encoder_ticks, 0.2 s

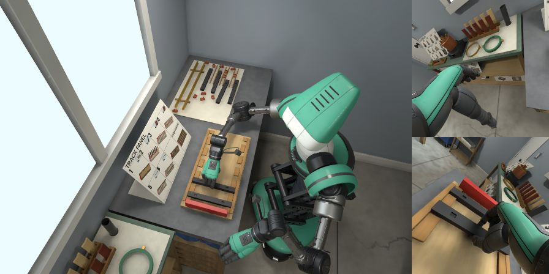R joints 74 31 -56 103 71 -63 -6, 544 36 842, 7 16 -99, 41 90 17, 11, tips 15 29 124, 16 63 125, 7 45 62, -10 42 56, -22 42 51. L joints 65 56 -1 111 55 -113 25, 515 386 1026, 1 -1 -100, -99 -17 -1, 96, tips 15 12 123, 21 -106 124, 4 -106 125, -13 -107 122, -28 -104 102. Torso joints 135. Base. Camera 662 646 2046, -8 -60 -80, -99 14 0
2893,2402,1408,3224,2852,1326,1982,11,15,29,124,16,63,125,7,45,62,-10,42,56,-22,42,51,2787,2683,2031,3308,2679,759,2335,96,15,12,123,21,-106,124,4,-106,125,-13,-107,122,-28,-104,102,135,0,0,2048

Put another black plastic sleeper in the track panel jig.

2929,2377,1384,3194,2852,1269,1999,0,16,42,120,17,51,122,7,45,63,-10,42,57,-21,41,51,2786,2684,2031,3308,2679,760,2335,96,15,12,123,21,-106,124,4,-106,125,-13,-107,122,-28,-104,102,135,0,0,2048
